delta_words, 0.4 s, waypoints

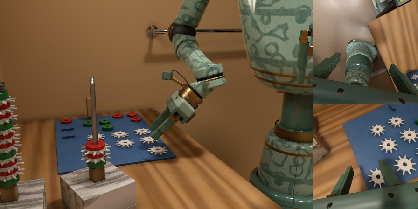R -4 312 816, -70 71 -6, -8 1 100, 57. L 326 111 557, 0 100 0, -95 0 30, 110. Base. Camera 393, 0 28 96, 100 -1 0

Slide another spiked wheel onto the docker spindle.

R right 7 down 8 away 20 tipaway 0 L right 0 B500500500
